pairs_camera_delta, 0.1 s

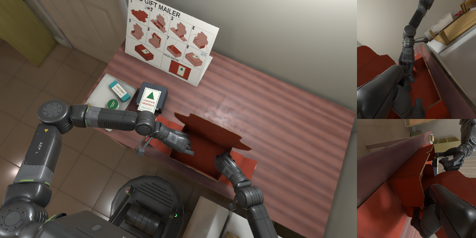R 209 165 936, 30 -39 87, -90 -42 12, 0, tips 17 37 105, 19 51 107, 7 45 63, -10 43 56, -22 41 51. L 19 134 903, 28 39 87, -87 -28 41, 26, tips 15 -19 106, 16 -75 107, 6 -43 74, -10 -40 66, -22 -39 60. Base. Camera 1870, 1 -29 -96

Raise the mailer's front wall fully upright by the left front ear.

R: position x=+2 y=+1 z=+12 rotation rx=+6.1 ry=+3.5 rz=-0.5 grip=+1 thumb thumb_x=+4 thumb_y=+23 thumb_z=-16 index index_x=+5 index_y=-21 index_z=-18 middle middle_x=+0 middle_y=+0 middle_z=+0 ring ring_x=+0 ring_y=+0 ring_z=+0 little little_x=+1 little_y=+0 little_z=+0 | L: position x=+7 y=-8 z=+17 rotation rx=-0.2 ry=+0.3 rz=-0.1 grip=+1 thumb thumb_x=+1 thumb_y=+0 thumb_z=+0 index index_x=+0 index_y=+0 index_z=+0 middle middle_x=+0 middle_y=+0 middle_z=+0 ring ring_x=-1 ring_y=+0 ring_z=+0 little little_x=+0 little_y=+0 little_z=+1 | base forward=+0 left=+0 turn_left=+0.0
